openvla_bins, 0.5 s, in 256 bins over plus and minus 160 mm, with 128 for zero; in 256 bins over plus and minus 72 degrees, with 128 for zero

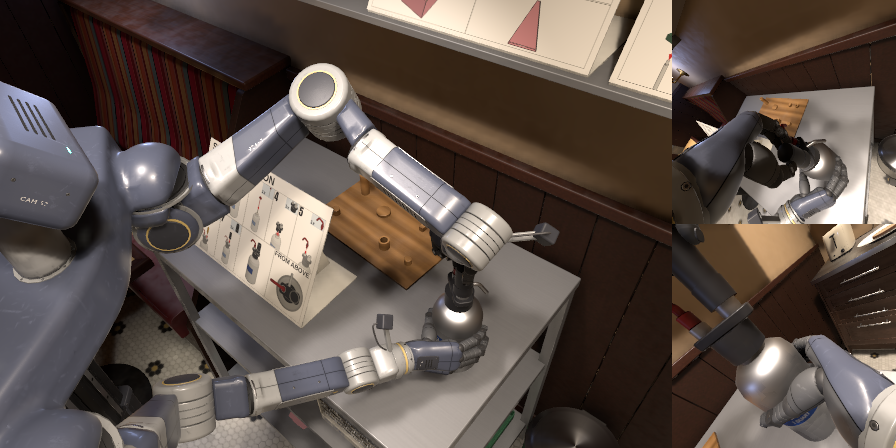R 242 197 1075, 52 -42 75, 85 29 -43, 90, tips 16 -10 123, 22 95 125, 5 95 126, -11 95 122, -26 90 109. L 217 77 924, 11 69 71, 1 72 -70, 24, tips 16 -28 124, 24 -67 125, 6 -66 125, -10 -43 55, -22 -42 51. Base. Camera 1902, -11 -69 -71

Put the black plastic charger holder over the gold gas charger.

128 128 128 128 128 128 199 128 128 128 128 128 128 128 128 128 128 128 128 128 128 128 127 128 129 139 198 200 25 125 128 128 128 128 128 129 127 129 128 128 128 128 128 128 128 128 128
